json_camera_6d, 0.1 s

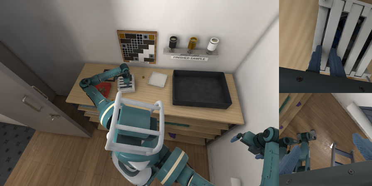R 537 281 695, 7 54 84, 74 53 -41, 110. L -102 -76 1219, 6 54 84, -7 -84 54, 17. Base. Camera 1055, -7 -54 -84
{"right": {"position": [0.537, 0.281, 0.695], "rotation": [0.664, -0.651, 0.367, 0.744, 0.529, -0.408], "gripper": 0.110}, "left": {"position": [-0.102, -0.076, 1.219], "rotation": [-0.996, 0.090, 0.018, -0.066, -0.838, 0.542], "gripper": 0.017}, "base": [0.000, 0.000, 0.000]}

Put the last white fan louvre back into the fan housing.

{"right": {"position": [0.537, 0.281, 0.695], "rotation": [0.664, -0.651, 0.367, 0.744, 0.529, -0.408], "gripper": 0.110}, "left": {"position": [-0.102, -0.076, 1.219], "rotation": [-0.996, 0.092, 0.019, -0.066, -0.835, 0.547], "gripper": 0.000}, "base": [0.000, 0.000, 0.000]}
